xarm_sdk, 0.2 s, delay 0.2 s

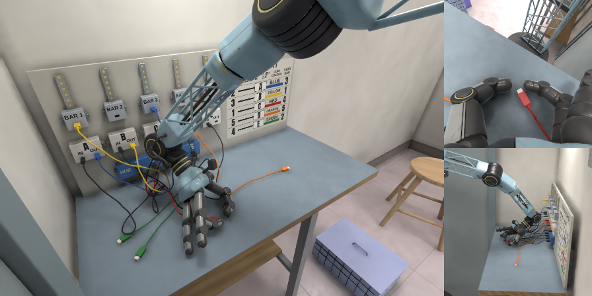R 567 280 12, -62 -47 -63, -69 71 14, 21, tips 0 -23 158, 30 125 156, 0 21 160, -30 125 157. Camera 147 393 505, 83 -22 -51, -27 -96 -3
arm.set_servo_cartesian([567.0, 280.0, 11.5, 167.1, -49.9, -126.2])
arm.set_gripper_position(116)
arm.move_thumb(0.0, -23.4, 158.2)
arm.move_index(30.3, 125.4, 156.3)
arm.move_middle(0.0, 20.6, 160.4)
arm.move_ring(-30.3, 124.5, 156.9)

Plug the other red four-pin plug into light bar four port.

arm.set_servo_cartesian([567.2, 280.1, 14.6, 167.2, -49.9, -125.8])
arm.set_gripper_position(113)
arm.move_thumb(0.0, -23.4, 158.3)
arm.move_index(30.3, 125.0, 156.8)
arm.move_middle(0.0, 20.0, 160.5)
arm.move_ring(-30.3, 124.6, 156.8)
